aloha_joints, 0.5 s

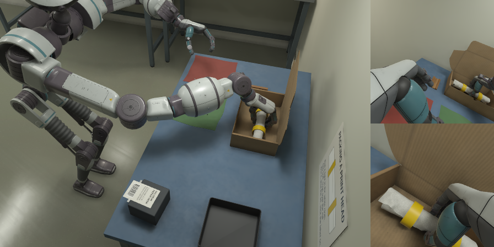R joints 106 8 -67 51 40 -64 43, 1041 27 893, 5 3 -100, 100 0 5, 31, tips 20 28 154, 29 80 155, 6 80 155. L joints 67 75 -32 134 43 -58 113, 688 269 1053, 44 -63 -64, -82 -58 1, 83, tips 21 -6 153, 30 -110 155, 5 -110 155. Torso joints 385. Base. Camera 997 -1006 1939, -20 65 -74, 96 29 0
[1.174, 1.312, -0.560, 2.333, 0.754, -1.014, 1.973, 0.70, 0.021, -0.006, 0.153, 0.030, -0.110, 0.155, 0.005, -0.110, 0.155, 1.849, 0.143, -1.164, 0.888, 0.700, -1.123, 0.752, 0.26, 0.020, 0.028, 0.154, 0.029, 0.080, 0.155, 0.006, 0.080, 0.155, 0.385, 0.000, 0.000, 0.000]

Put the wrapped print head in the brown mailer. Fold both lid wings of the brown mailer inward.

[1.173, 1.314, -0.560, 2.334, 0.753, -1.013, 1.975, 0.70, 0.021, -0.006, 0.153, 0.030, -0.109, 0.155, 0.006, -0.109, 0.155, 1.838, 0.142, -1.165, 0.887, 0.691, -1.116, 0.756, 0.13, 0.023, 0.053, 0.148, 0.029, 0.064, 0.150, 0.006, 0.071, 0.152, 0.385, 0.000, 0.000, 0.000]
